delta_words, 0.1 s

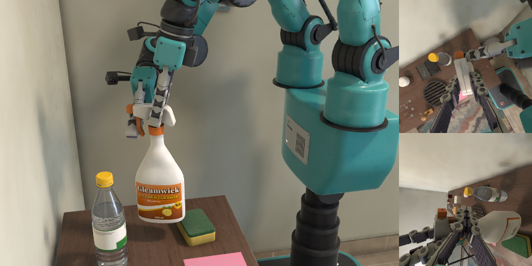R -139 354 834, -10 43 -90, 5 91 42, 0. L -86 313 827, -25 97 2, 10 0 99, 23. Camera 616, 0 39 92, 100 0 0

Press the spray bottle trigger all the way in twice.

R right 16 up 1 near 2 tipaway 0 L left 3 up 1 ccw 1 tipleft 1 close 23
